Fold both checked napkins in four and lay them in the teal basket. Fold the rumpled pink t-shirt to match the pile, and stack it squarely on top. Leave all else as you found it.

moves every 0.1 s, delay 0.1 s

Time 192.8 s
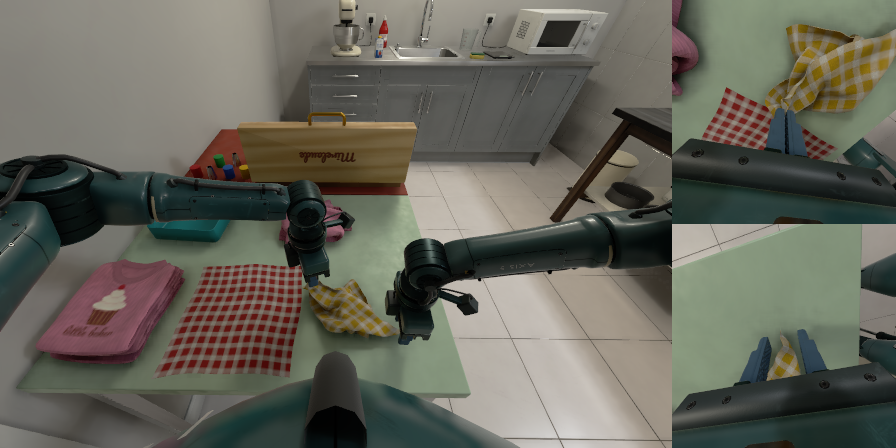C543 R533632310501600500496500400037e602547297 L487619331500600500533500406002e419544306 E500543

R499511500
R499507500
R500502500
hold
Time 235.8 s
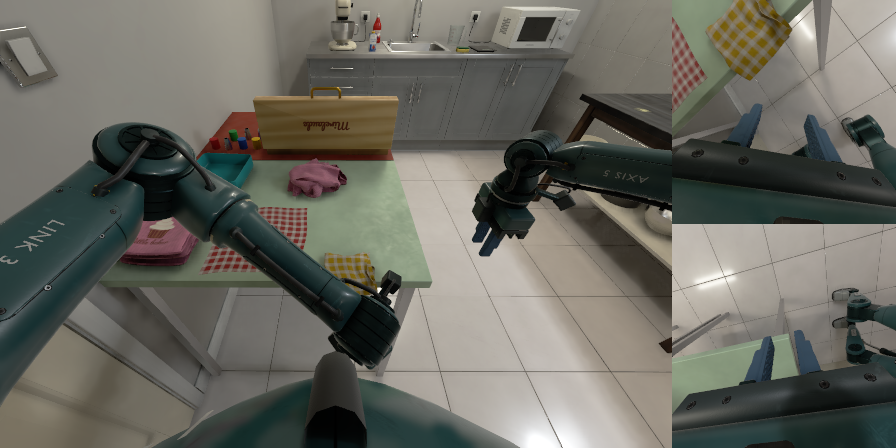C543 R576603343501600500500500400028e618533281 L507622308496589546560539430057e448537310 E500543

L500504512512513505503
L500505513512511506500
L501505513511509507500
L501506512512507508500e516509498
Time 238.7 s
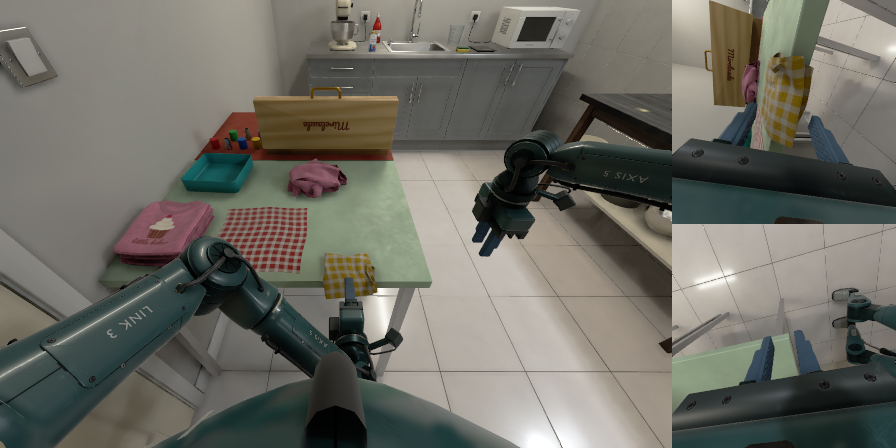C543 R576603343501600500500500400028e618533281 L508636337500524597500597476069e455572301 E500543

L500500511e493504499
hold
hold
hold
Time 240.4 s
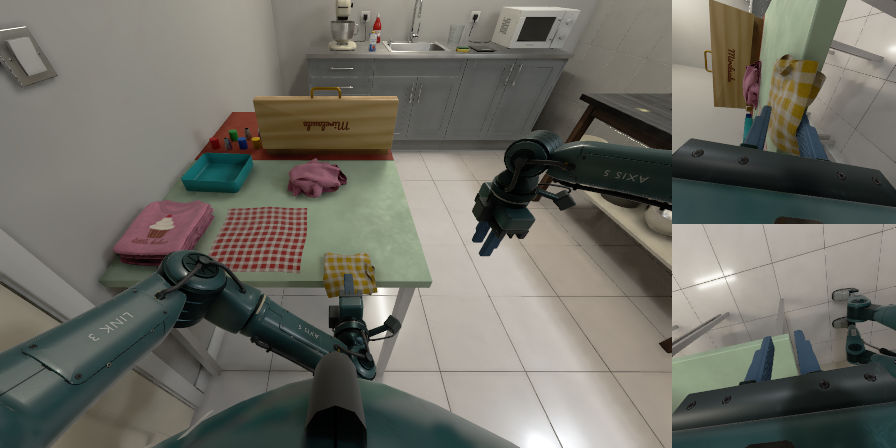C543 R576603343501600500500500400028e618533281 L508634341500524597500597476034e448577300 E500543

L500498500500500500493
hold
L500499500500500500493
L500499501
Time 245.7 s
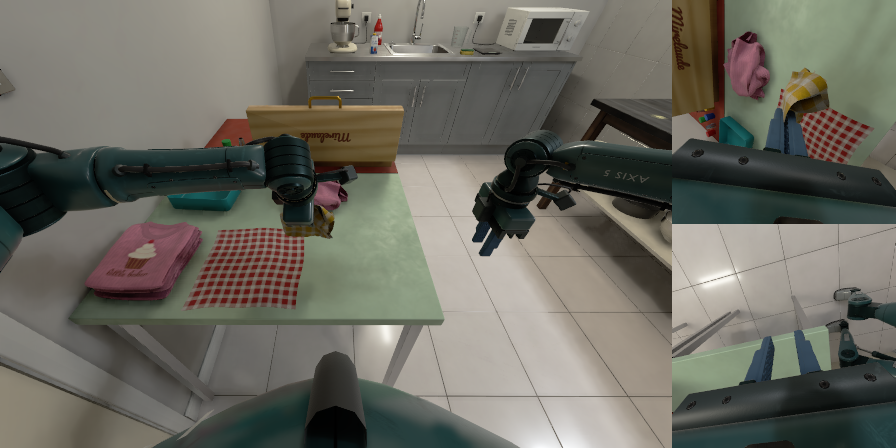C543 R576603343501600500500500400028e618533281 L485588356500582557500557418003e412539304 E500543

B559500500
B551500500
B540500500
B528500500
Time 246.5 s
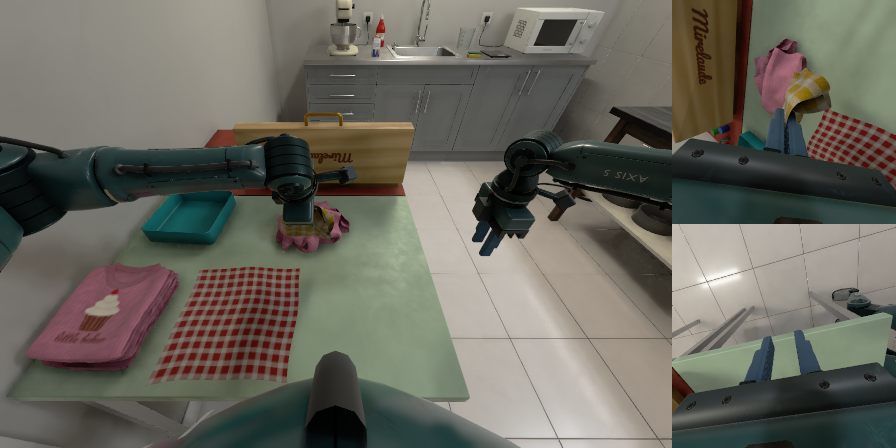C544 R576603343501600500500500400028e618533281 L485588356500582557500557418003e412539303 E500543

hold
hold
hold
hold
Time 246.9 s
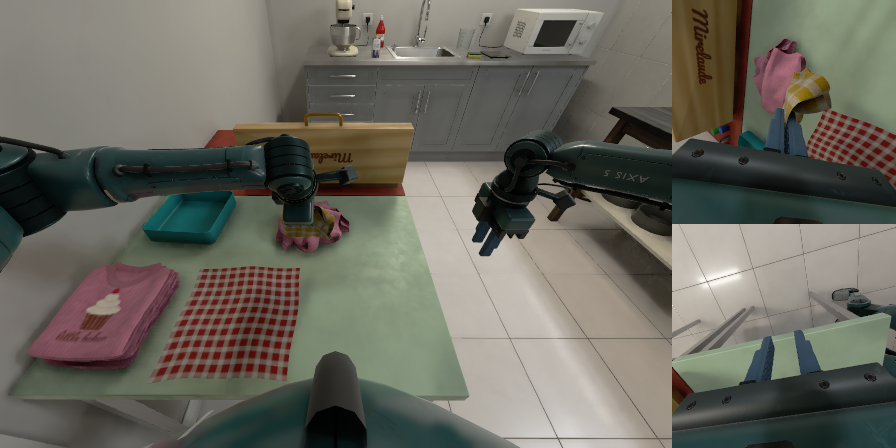C543 R576603343501600500500500400028e618533281 L485588356500582557500557418003e412539304 E500543

hold
hold
L481498512502500500500
L461495523504501501500
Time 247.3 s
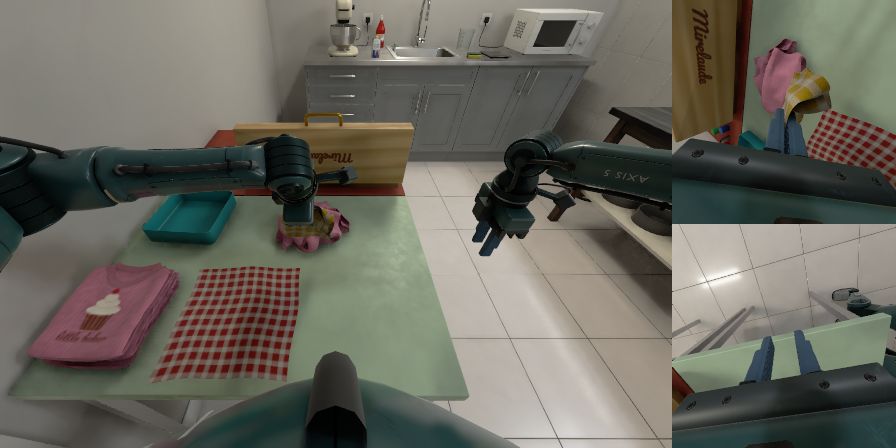C543 R576603343501600500500500400028e618533281 L485588356500582557500557418003e412539304 E500543

L451495529505501501500
L453496528505501501500
L455497527505500501500
L454497527505500501500e477498484
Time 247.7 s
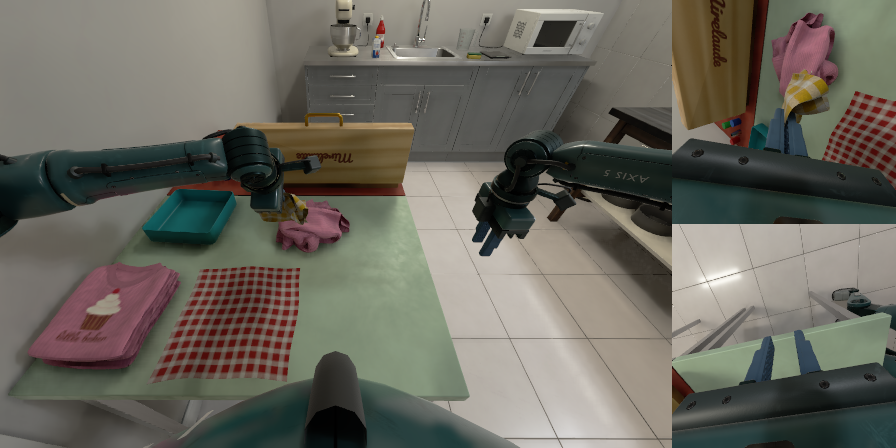C543 R576603343501600500500500400028e618533281 L467586366500578562499562422003e400539298 E500543

L455498526505500500500
L456498526505501500500
L456499525505501501500
L456500524505501501500
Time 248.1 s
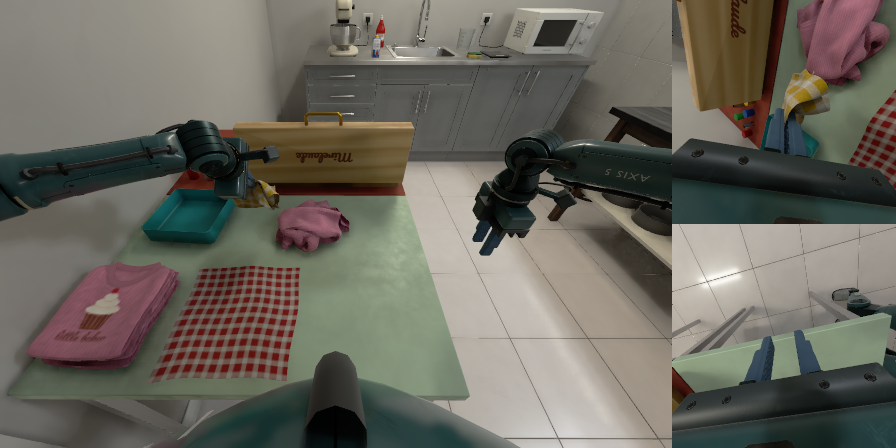C543 R576602343501600500500500400028e618532281 L448585378500574568498568426003e391539291 E500543

L455501523505501500500
L454502524505501500500
L452503524505501499500e491501490
L450503524505501499500
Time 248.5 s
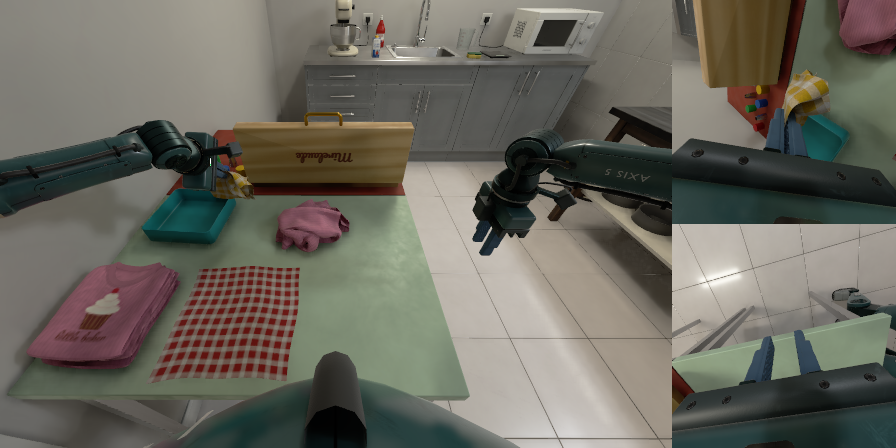C543 R576602343501600500500500400028e618533281 L429585388501569573496573431003e386541286 E500543

L451504524505501499500
L453506523505501500500
L458507521506501500500
L462508519506501499500
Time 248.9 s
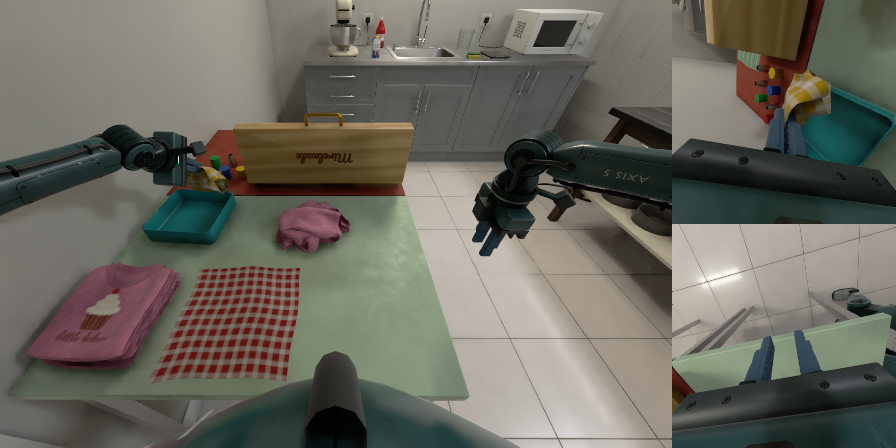C543 R576603343501600500500500400028e618533281 L408587398503563577496577437003e385543284 E500543

L470509517505501499500
L478510515505501500500
L487514512503501500500
L491518509
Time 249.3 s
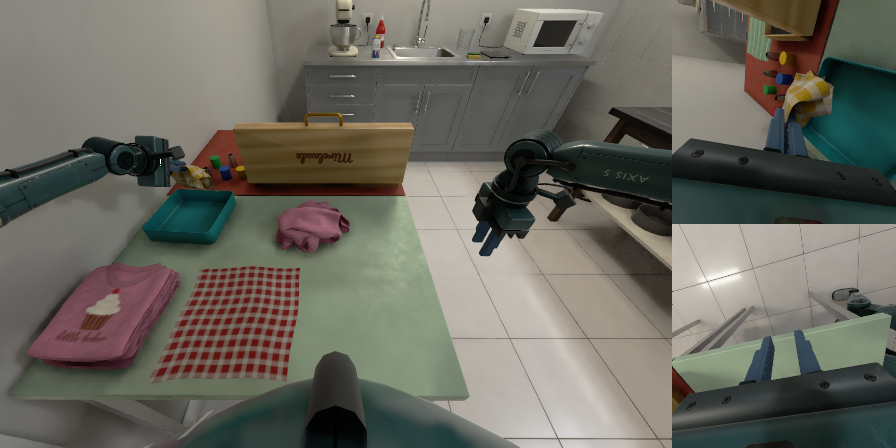C543 R576603343501600500500500400028e618533281 L395591406505557582497582443003e387547286 E500543

L495523507
L497524505
L498516503
hold
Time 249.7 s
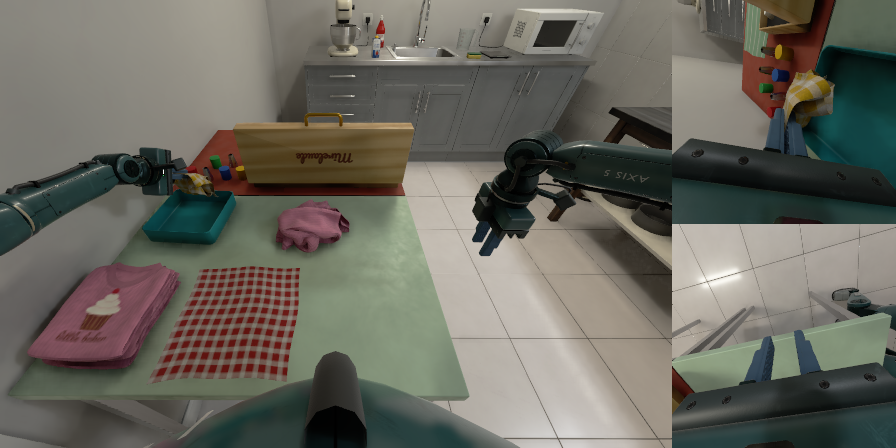C543 R576603343501600500500500400028e618533281 L392600409505556583497583444002e392553290 E500543

L500500500
hold
hold
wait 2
L500499499
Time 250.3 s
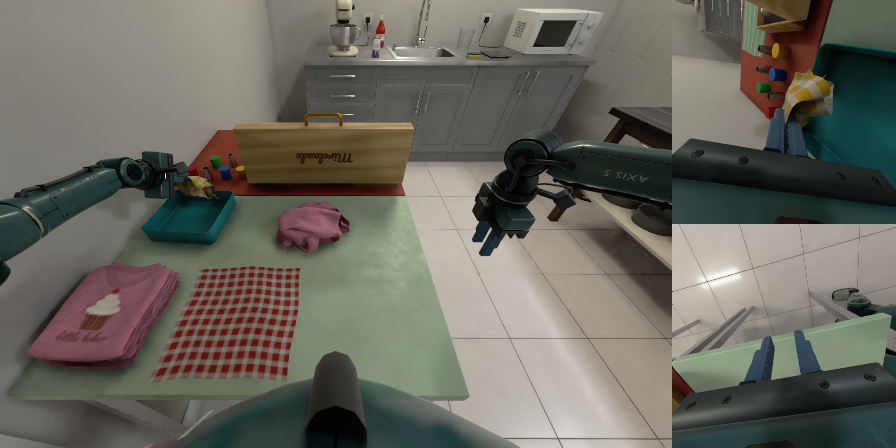C543 R576603343501600500500500400028e618533281 L392601409505556583496583444002e393554290 E500543

hold
hold
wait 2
L500507498499500500500
L500514496498500500500
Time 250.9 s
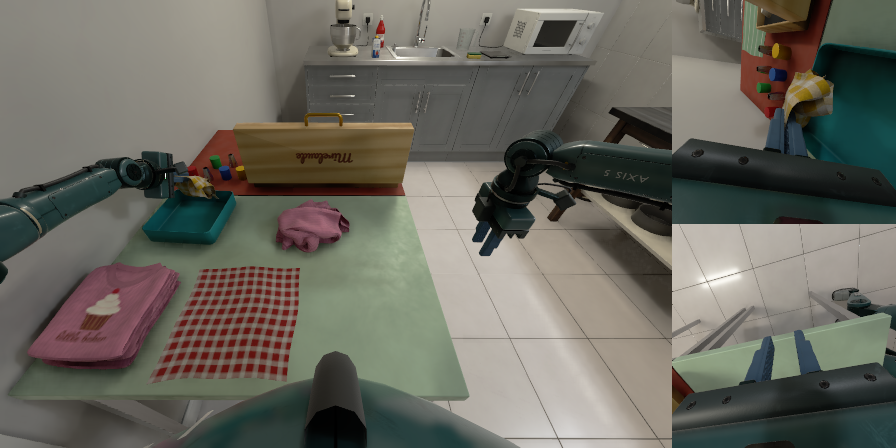C543 R576603343501600500500500400028e618533281 L392601409505556583496583444002e393554290 E500543

L500518495497500500500
L499517494497500500500
L499517493497500501500e500501499
L499515492497500501500
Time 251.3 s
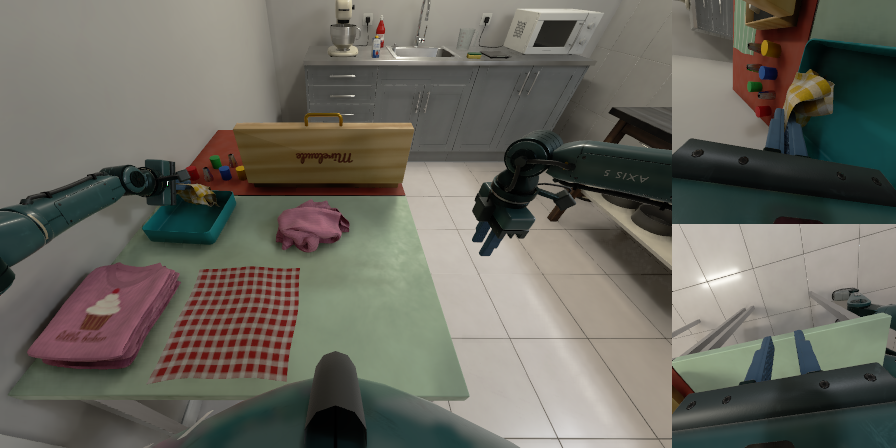C543 R576603343501600500500500400028e618533281 L392608407505559580497581441003e393556290 E500543

L499514491496500500500
L499515489495500500500
L499514488495500500500
L499514487495500500500
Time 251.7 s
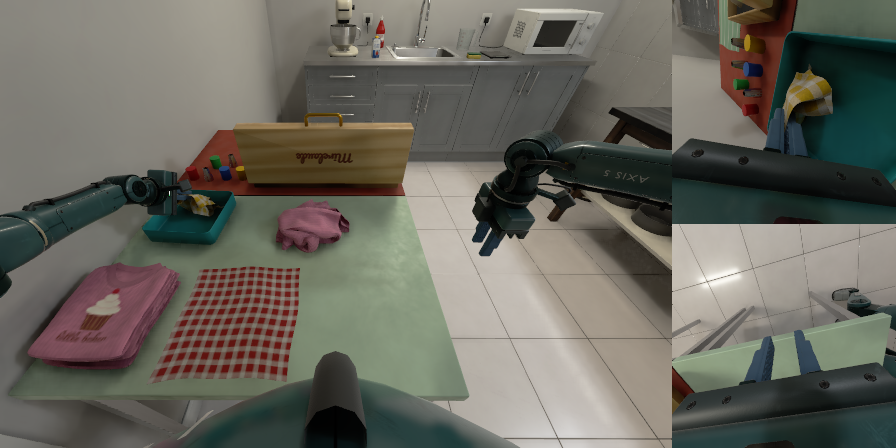C543 R576603343501600500500500400028e618533281 L392614403505564577496577436003e393557289 E500543

L499514486495500501500
L499514487495500501500
L500514487495500500500
L499515487494500500500
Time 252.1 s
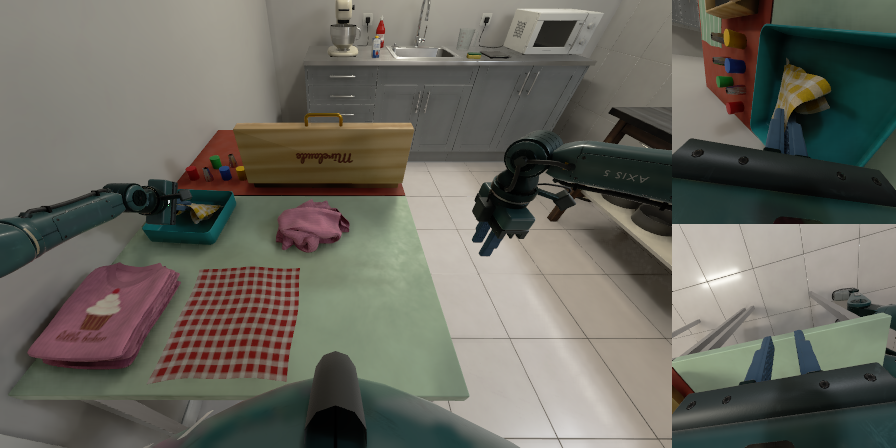C543 R576603343501600500500500400028e618533281 L391620398504569572495572431003e390557287 E500543

L499515487494500500500
L500514488494500500500
L500514487493500501500
L500513488494500501500
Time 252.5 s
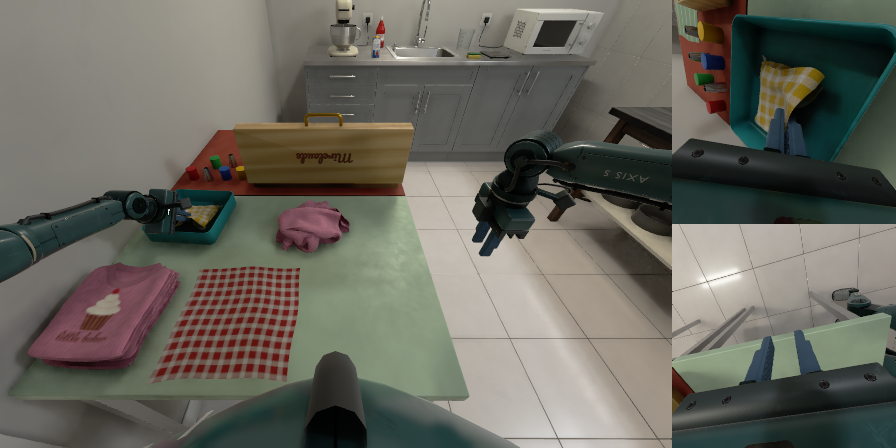C543 R576603343501600500500500400028e618533281 L391626392504575566496566425003e389558285 E500543

L499508493496500500500
hold
L500501499
hold
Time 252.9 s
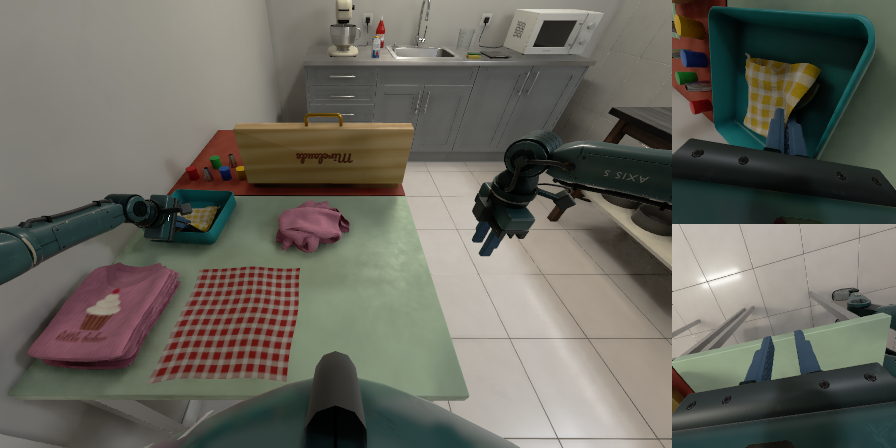C543 R576603343501600500500500400028e618533281 L391630389504579562495562422003e389558285 E500543

L500501500
hold
hold
L500500500500500500510
L500500500500500500506
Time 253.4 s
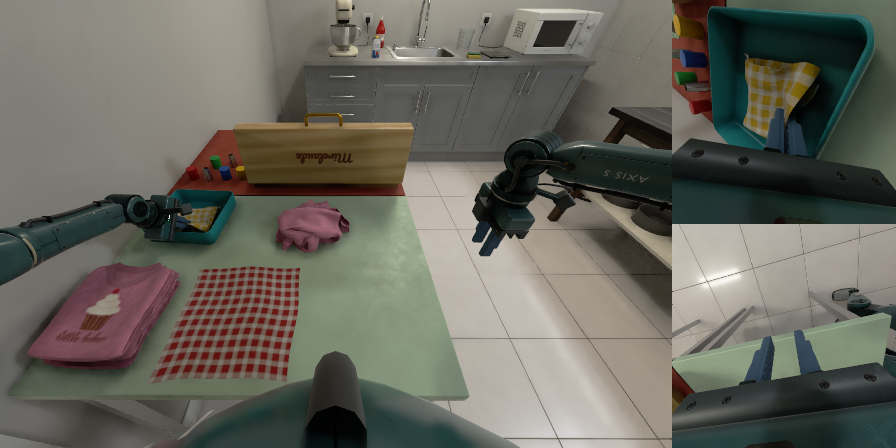C543 R576603343501600500500500400028e618533281 L391630389504579562495562421003e389558285 E500543

L500500499
hold
L500499500500500500509
L500499500
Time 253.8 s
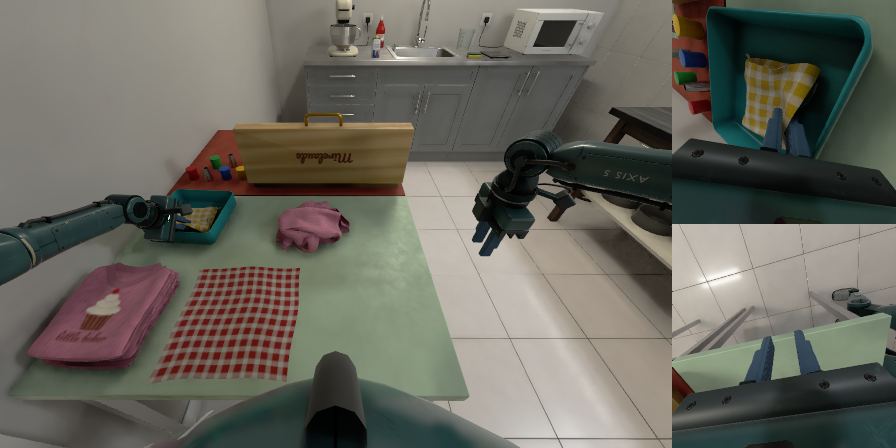C543 R576603343501600500500500400028e618533281 L391630389504579562495562421007e389558285 E500543

L500498499
L500496497
L499495495
L499492494
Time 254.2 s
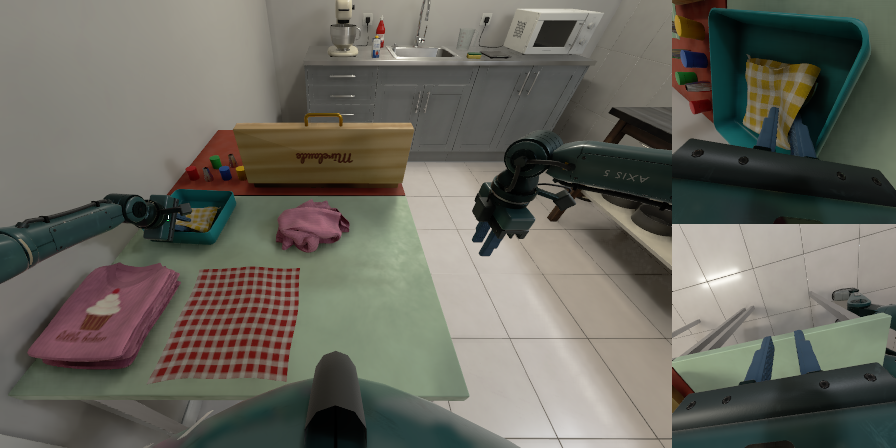C543 R576603343501600500500500400028e618533281 L391629388504579562495562421016e388558284 E500543

L500490492e490489493
L499488490
L499487489500500500503
L499486489
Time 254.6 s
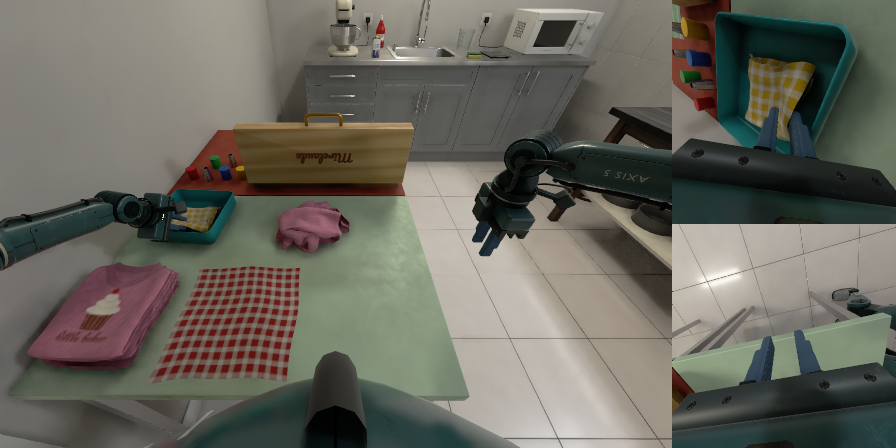C543 R576603343501600500500500400028e618533281 L391625385504579562495562422016e384554281 E500543

L500485489499500500505
L502485489497500500500
L504484490494501500504
L506483490492501500500
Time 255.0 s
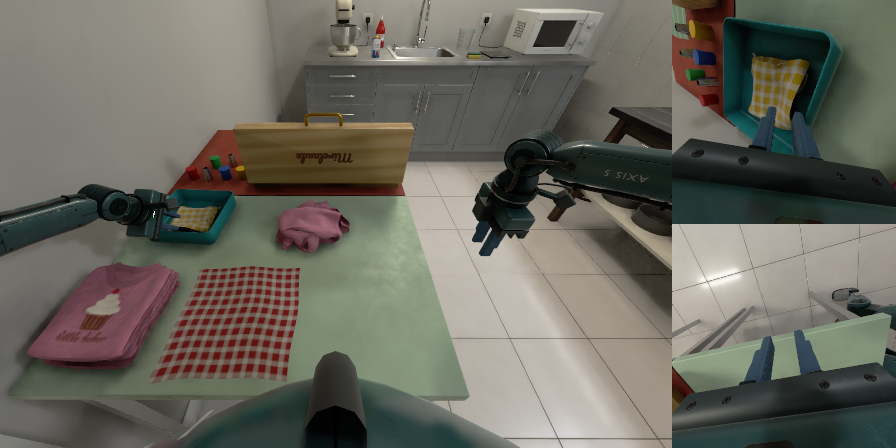C543 R576603343501600500500500400028e618533281 L391619380503580560495560420023e380550276 E500543

L509481489492500501504
L511480488492500501500
L513478488492500500504
L515477489492500500500
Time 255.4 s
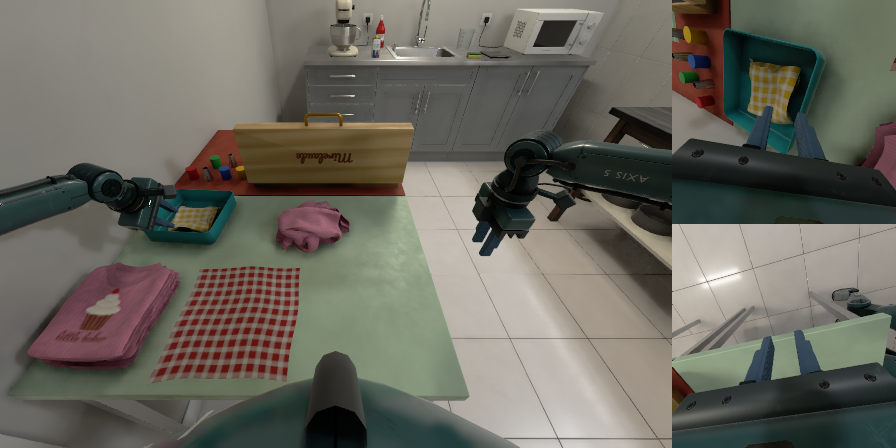C543 R576603343501600500500500400028e618533281 L394611375503586551494551414031e378545275 E500543

L514478489493500501500e500485502
L510485493e500489501
L503494497498500500500
L500501500
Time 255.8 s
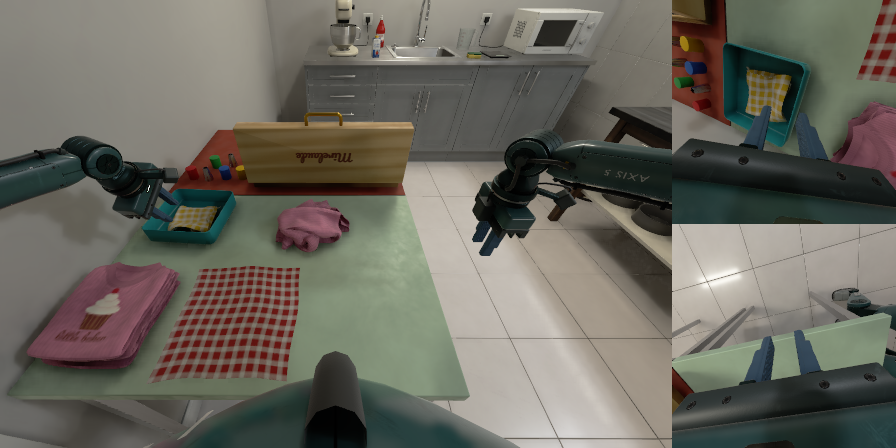C543 R576603343501600500500500400028e618533281 L399602371502590543494543410035e378540276 E500543

L500501501
R496500500 L501501499
R477500502500500501500 L505502494498500500500
R456501504 L510504488496499500500
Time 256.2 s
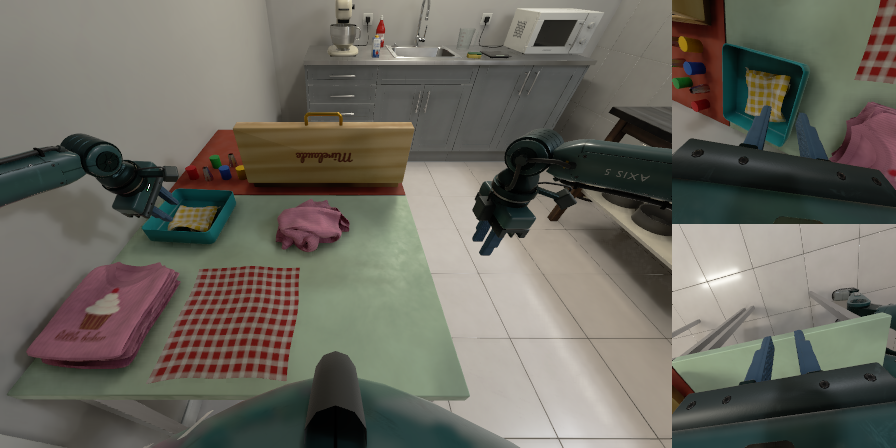C543 R576602343501600500500500400028e618532282 L400602371503591542494542409035e378540276 E500543

R446501504500500502500 L512506485494499500500
R446502504500500502503e473497526 L511506485494499500500
R449502504500500502500 L512506486494499500500
R450502504500500502500 L511507486494500500500
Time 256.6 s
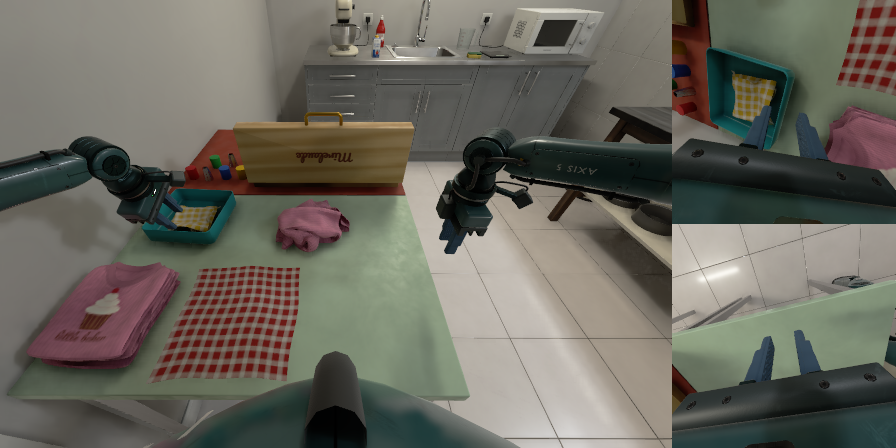C543 R556603344499600500500500400030e609532291 L404604365502594535495535407035e378540275 E500543

R451503503500500503500 L511508487494500500500
R453504504 L510508487494499500500
R456504504500500502500 L510508488494499500500
R457504503500500502500 L509509489494499500500
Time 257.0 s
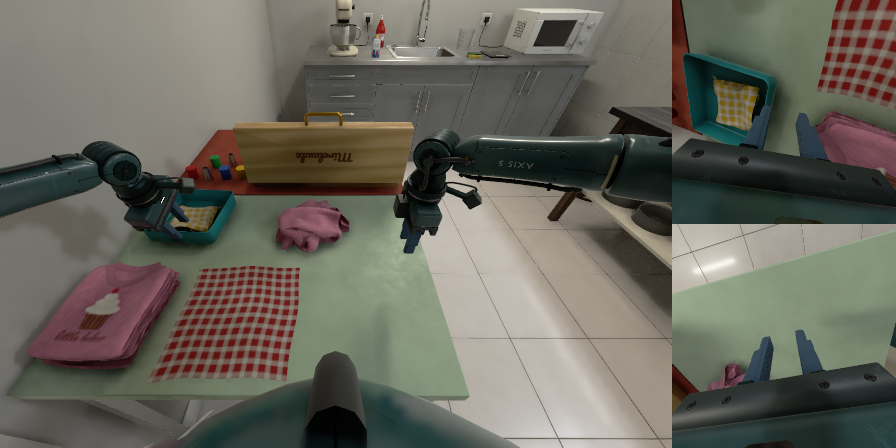C543 R535604346496600500499500400031e596533301 L409607359502596527496527404035e379540276 E500543

R458505503500500502500 L509509490494499500500
R460506503500499502500 L508508490494500500500
R462506503500499503500 L507509491494500500500
R464505503501500503503 L506510492494499500500
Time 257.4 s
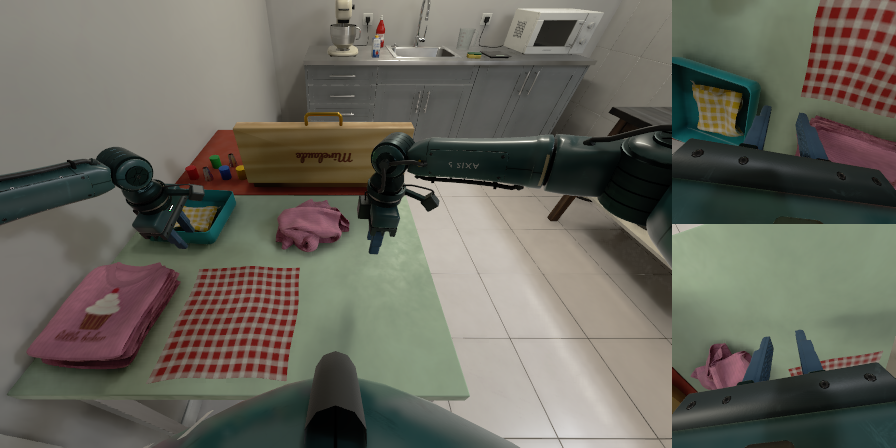C543 R517606347493600500500500400031e583536307 L412611355501598519497519402035e380541278 E500543

R466506503 L506510492494499500500
R467507503500500502500 L505510493494499501500
R469507502 L505510494494500501500
R471508502500500502500 L504511495494500500500
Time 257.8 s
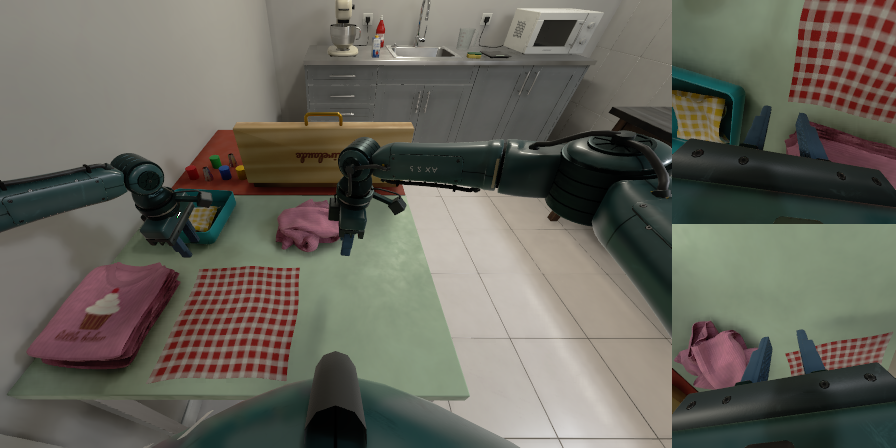C543 R502609348490600500500500400034e572539310 L415615352500599510498510401035e382542281 E500543

R472508502500500502500 L503511496494499500500
R474508502500500502500 L502511496494499500500
R477508501500500502500 L502511497
R479508502501500502500 L502512498
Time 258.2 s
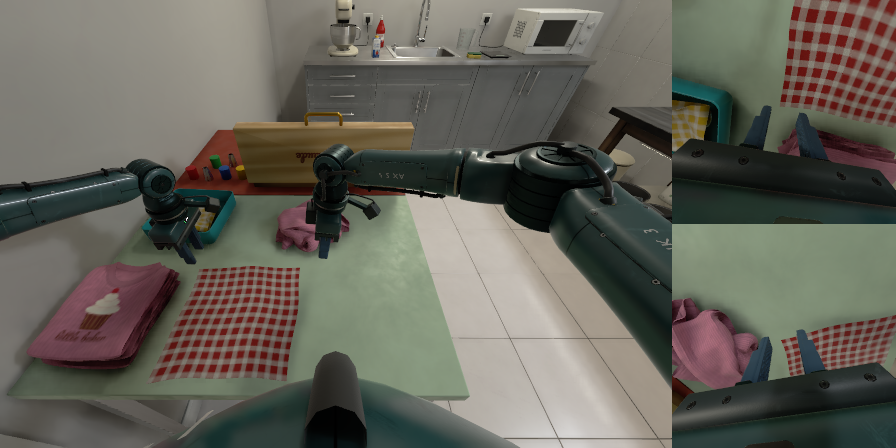C543 R490612348488599499500499400034e561542311 L416620350500600501499501400035e385544284 E500543

R481509501501500502500 L501513498
R482509501500500502500 L501514498
R484510501 L501514499e503501503
R485512501 L501514499e502502501
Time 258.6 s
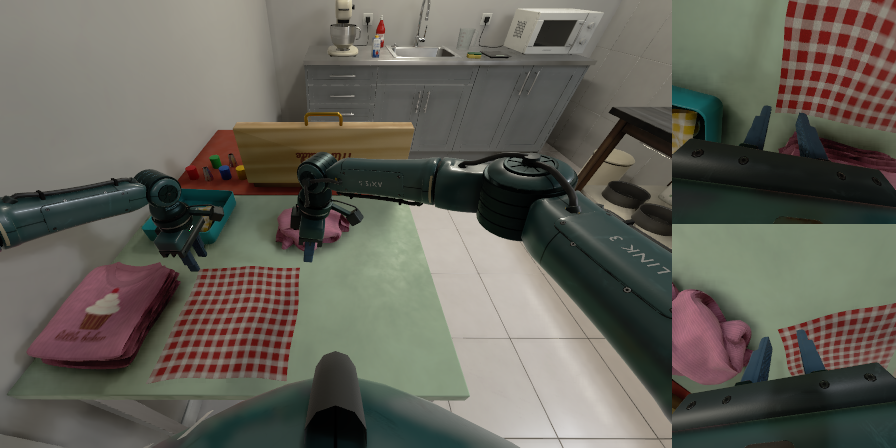C543 R482616349485599500500500400034e554546311 L417625349500600500499500400035e385546284 E500543

R486516501 L501514499
R487518501 L500515499
R489519500 L500509500
R490520500
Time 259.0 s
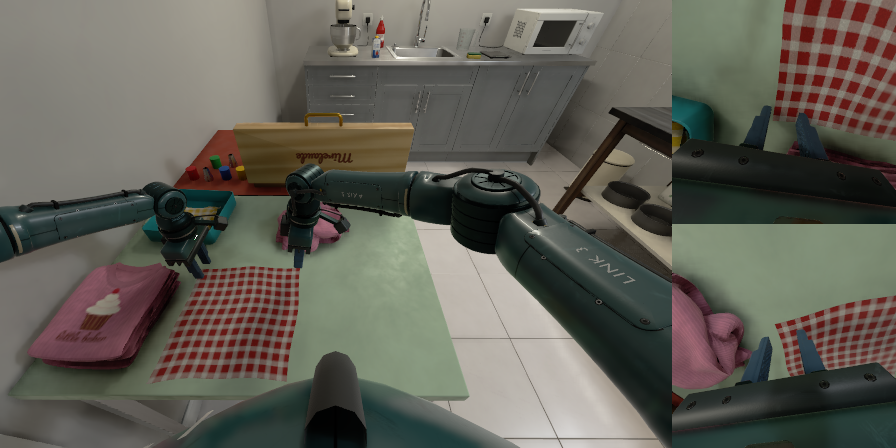C543 R476622349485599500500500400034e546550309 L417632348500600500499500400035e387549285 E500543

R492521500
R494520501
R497513501
hold
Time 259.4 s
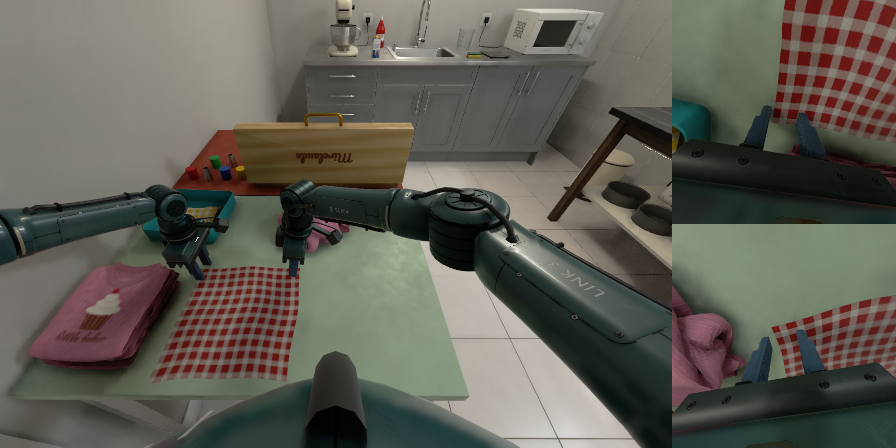C543 R472631349484599500500500400034e540556307 L417632348500600500499500400035e387549285 E500543

hold
R500499500
hold
hold
R500503500 L500503501
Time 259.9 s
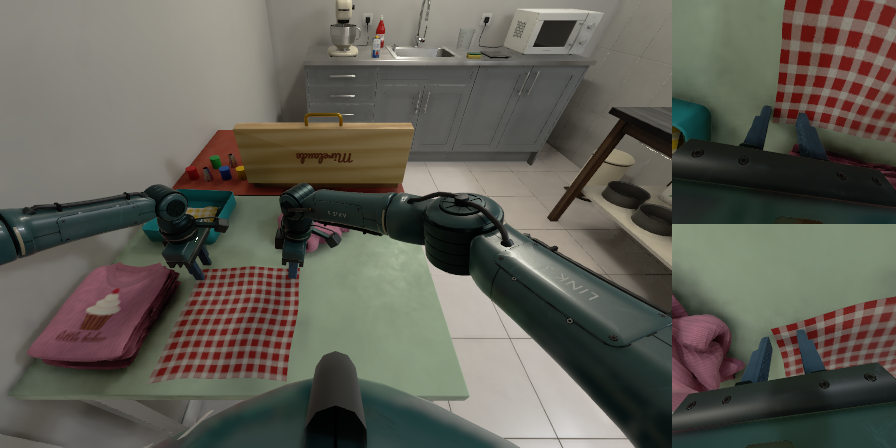C543 R472632349484599500500500400034e539556307 L417632348500600500499500400035e387549285 E500543

R499506501 L499506501
R499508501 L499508501
R499507501 L499507501
L500504501
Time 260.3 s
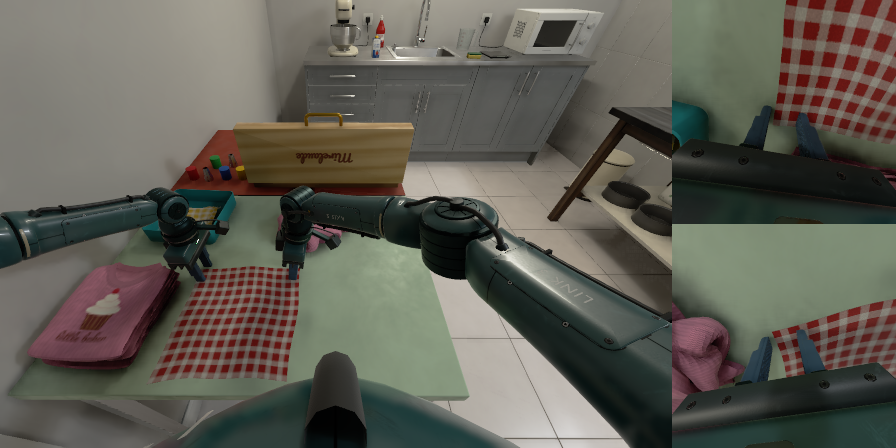C543 R471634350484599500500500400034e538557306 L417635349500600500499500400035e387550285 E500543

R499503500
hold
hold
R500503499500500500496 L500503500500500500496
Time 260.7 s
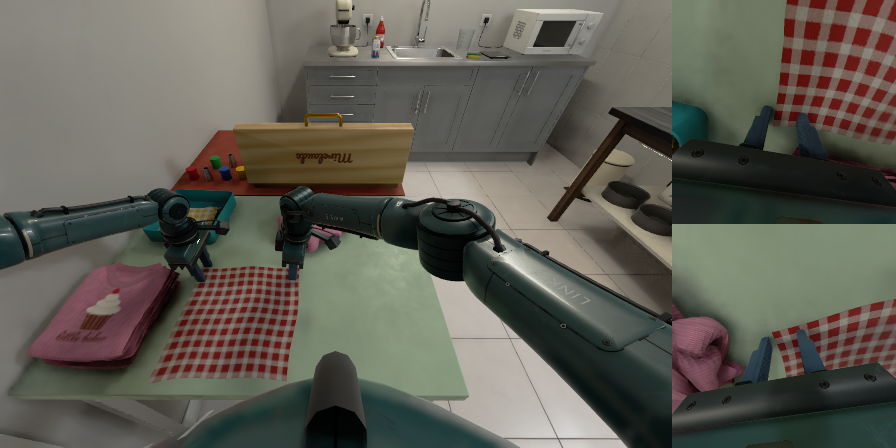C543 R471634350484599500500500400034e537558306 L417635349500600500499500400035e387550286 E500543

L500503499
R500503499500500500496 L500503499500500500496
R500503499500500500496 L500503498
L500503498500500500496
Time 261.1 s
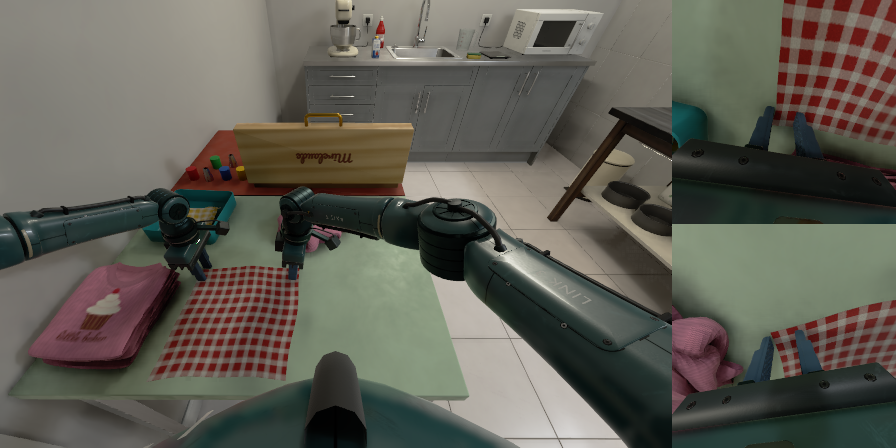C543 R471634350484599500500500400027e537558306 L417635349500600500499500400027e387550286 E500543

R500503499500500500496 L500503498
R500503498 L500503498500500500496
R500503498500500500496
L500502498500500500496
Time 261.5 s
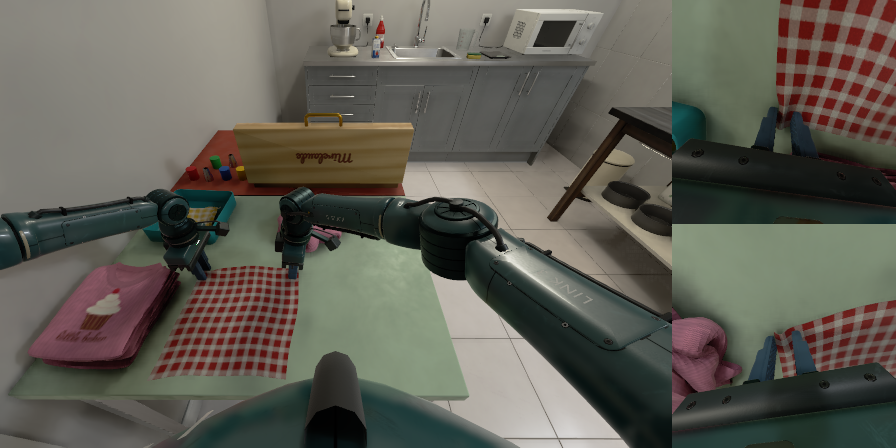C543 R471634349484599500500500400019e538558306 L417635348500600500499500400019e387550285 E500543

R500503499500500500496
R500502498 L500501498500500500496
R500502498500500500496
R500501498 L500501499500500500497
